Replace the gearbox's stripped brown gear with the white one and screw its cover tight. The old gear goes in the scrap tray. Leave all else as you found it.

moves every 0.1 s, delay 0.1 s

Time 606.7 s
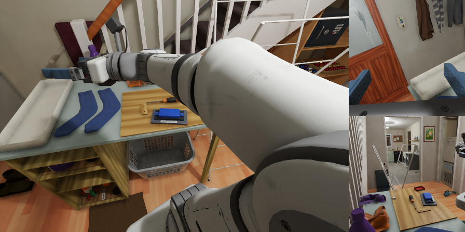C545 R430547343401506514515523596110e526519253

hold
R503500500500501499500
R509501500500503498500
R517502500499505497500
R518502500499505497500
R510501500
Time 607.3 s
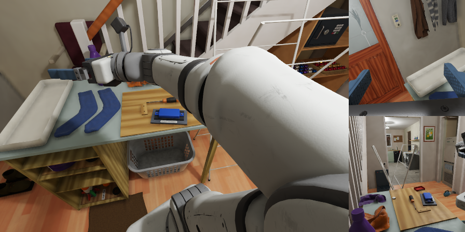C545 R436547343402510520522523595110e526521247

hold
hold
hold
R501500501
R503500507500501499500
R507501515499503498500
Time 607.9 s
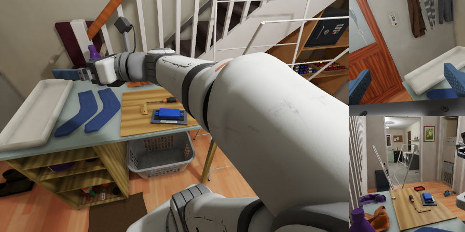C545 R437547344403510520522523595110e526521247

R514503526499506496500
R523504536498508494500
R534505543498510492500
R544506544497512490500
R553507538497514489500
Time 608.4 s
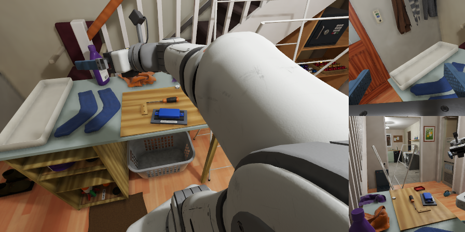C545 R449549361408521532537522590110e518519252

R559507530496514489500
R564507521496514489500
R566507514497515488500
R567506507497515488500
R568506502497514489500
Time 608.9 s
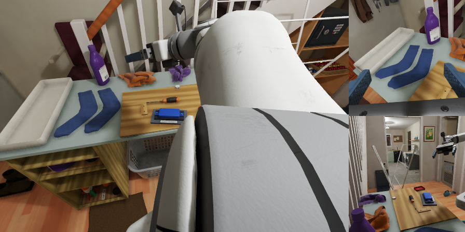C545 R481553373425541552562517576110e509519251

R569507500496514489500
R568507498496514489500
R568506498496514489500
R567506500497513489500
R560505501497512490500
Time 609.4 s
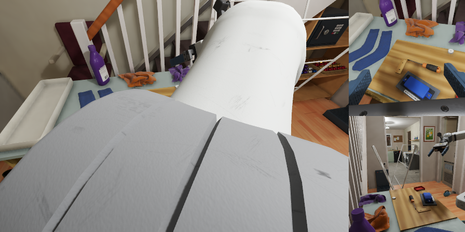C545 R517556373449556565581508557110e500519256

R551505502497511491500
R537503503498508493500
R524502503498505496500
R512501502499503498500
hold
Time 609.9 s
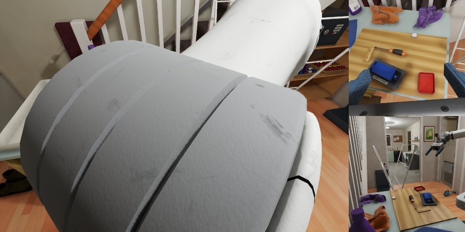C545 R538558374465564568589501545110e501518261

hold
hold
R498503503500498500500
R496506506499495500460
R493511511498492500460
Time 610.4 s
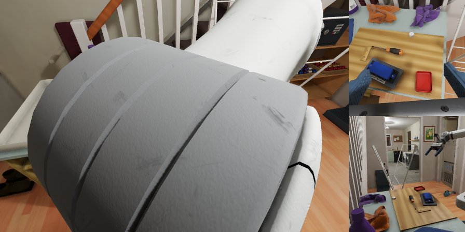C545 R538559375465564568589500546110e502518263

R490516516497489500460
R487520521496485500500
R484522525496482500500
R483524527497482500460
R483524528498482500462
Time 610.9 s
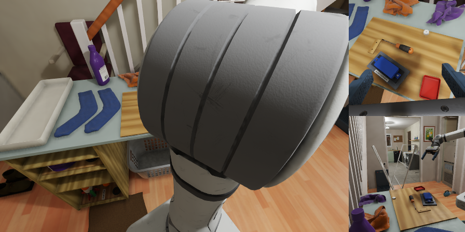C545 R531569385450569553574503567095e514516278

R483524529498481500500
R483524530499481500500
R483525530500481501500
R483526530500482501500
R483527530501482501500
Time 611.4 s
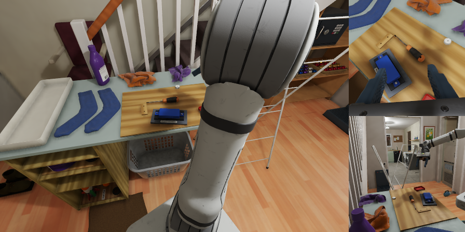C545 R522582401435570531548505588061e525519303

R482528530502481501500
R482530529502481501500
R482532528502482501500
R482534524502482502500
R483536522502483503500
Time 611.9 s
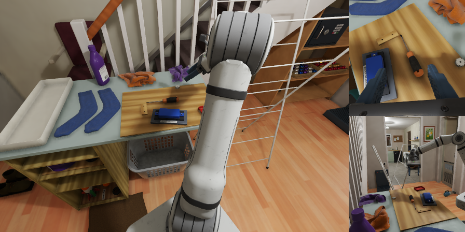C545 R512598416428568509515503599061e530530329

R484535518502485503500
R486531512502487503500
R490523507501490502500
R494515504501494502500
R497507502
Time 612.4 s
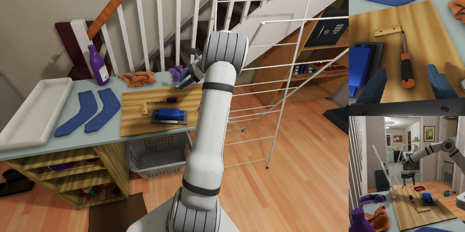C545 R505614423424565493491500600061e530542344

hold
R500500500500500500500
hold
R501500500
R502503499
R503508498500500500486
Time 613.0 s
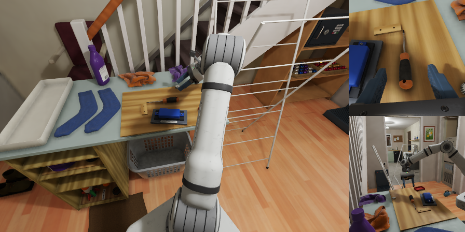C545 R505615423424564492490500599061e531542344

R504515498
R505521498
R503523497
R500523497499500500500
R498519498
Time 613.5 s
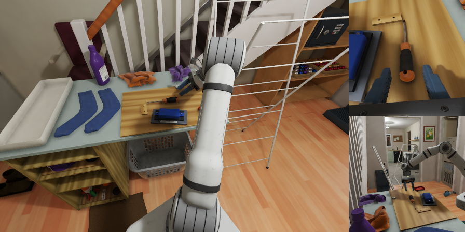C545 R506627422424564492490501599047e532545347

R497515499
R498509499
R499505500
R499502500
hold
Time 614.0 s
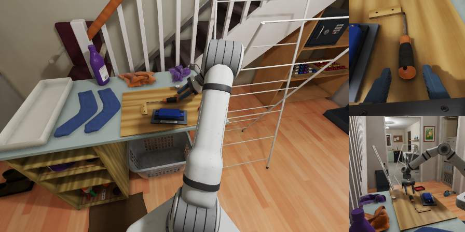C545 R505630422424564492490501599047e532546348

R500500500
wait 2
R498500500
R496501500
R495502500
R495502500
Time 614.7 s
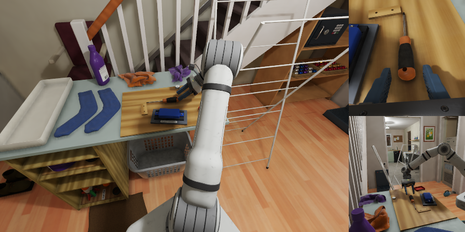C545 R504631422424564492490501599047e531546349

R495502499
R495502499
R495501500
R495502500
R495502499
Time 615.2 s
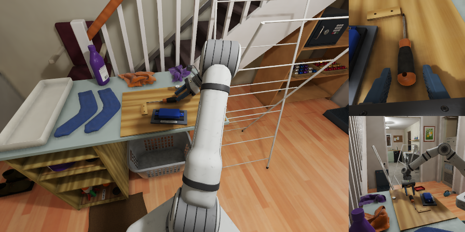C545 R502632422424564492490500599047e530546349

R495502499
R496502500
R497503500
R498504500
R498503499
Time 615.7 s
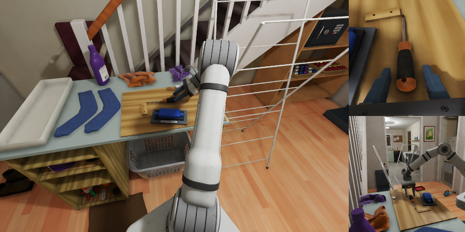C545 R499634422424564492490501599047e529547349

R498503499
R498503500
R498504500
R498504500
R498504499
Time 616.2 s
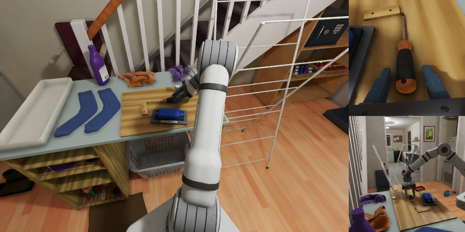C545 R498636422424564492490501599047e529547350

R498504499
R498503500
R498503500
R498504500
R498504499
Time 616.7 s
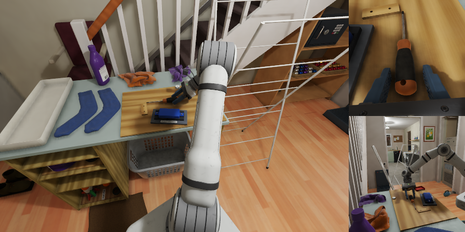C545 R498637421424564492490500599047e529548350

R501500500
hold
hold
hold
hold
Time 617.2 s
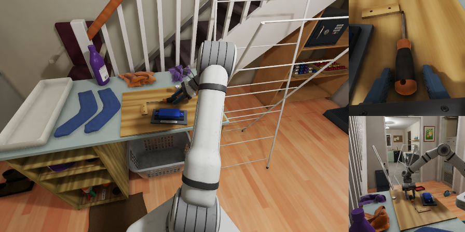C545 R498637421424564492490500599047e529548350

hold
R500499500500500500497
R500498500
hold
R500499499500500500497
hold
R500500500500500500497
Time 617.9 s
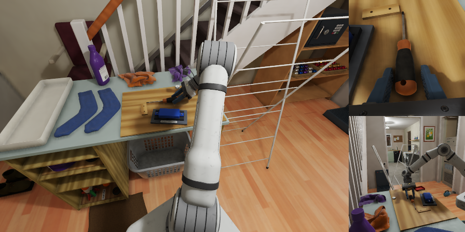C545 R498637421424564492490500599041e529547350

hold
R500500500500500500497
hold
R500499500500500500497
hold
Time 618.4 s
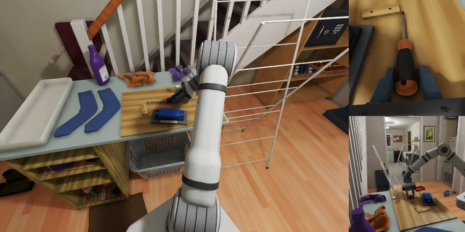C545 R498637421424564492490500599032e529547350

R500500500500500500497
hold
R500500500500500500497
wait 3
R500495499500500499500
R501489499
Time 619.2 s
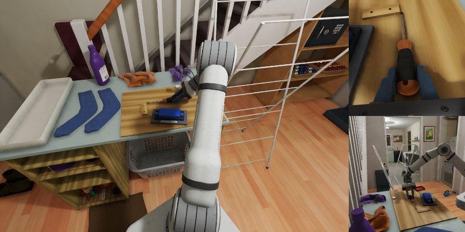C545 R498637421424564492490501599029e529547350

R504478497500500497500
R509469495500501494500
R514459491501501491500
R519455488501501490500
R519462488500501490500
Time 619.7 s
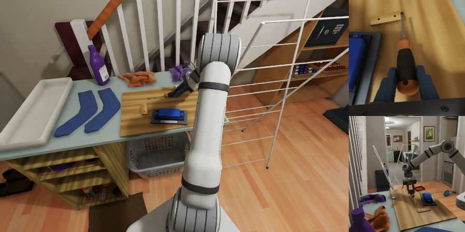C545 R502621418431572493491501600029e527537339

R518471490500501492500
R517477491500501493500
R518477489500502492500
R526473484500502489500
R535469478500502486500
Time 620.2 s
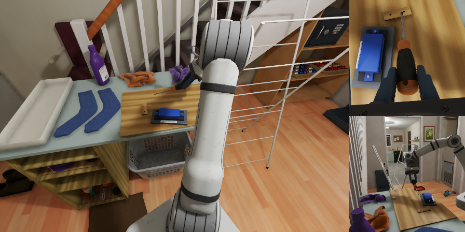C545 R512607413443582495494502600029e526529327

R541470474500502484500
R542477472500503483500
R539487472500503482500
R535495473500503482500
R526506476500503481500
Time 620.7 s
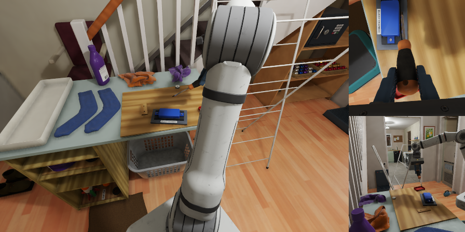C545 R534595398472596499500502600029e525522311

R517515480500503481500
R507520485500502483500
R500520489500501486500
R497517494501501490500
R495512496501500493500
